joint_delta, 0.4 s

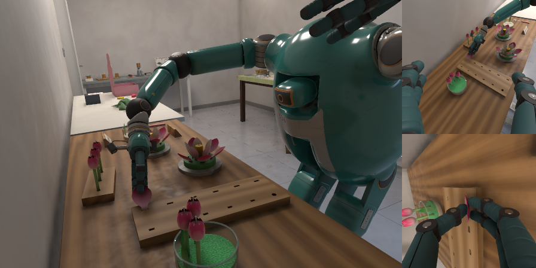R joints 97 48 -89 76 -53 30 -58, 624 -8 835, 22 69 -69, -4 -70 -71, 0, tips 0 -9 146, 12 7 147, -12 7 147. L joints 34 69 47 119 -66 93 -107, 392 315 1175, 51 -70 -50, -84 -52 -13, 126, tips 0 75 145, 12 -74 147, -12 -74 147. Torso joints 429. Base. Camera 716 597 1159, -38 -87 -31, -91 42 -6

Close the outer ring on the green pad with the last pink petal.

R510507499508499504510500t500506497i500495498m500496498 B500500500
